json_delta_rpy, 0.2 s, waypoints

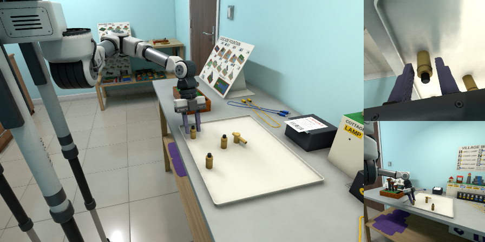R 587 -46 840, -3 -34 -94, 100 -7 0, 34. Base. Camera 315 -689 1262, 29 83 -48, 93 -35 -4

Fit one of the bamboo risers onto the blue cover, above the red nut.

{"arm": {"position": {"x": -0.1, "y": 0.3, "z": 0.4}, "grip": 0.00}, "base": {"forward": -0.5, "left": -0.3, "turn_left": 0.0}}
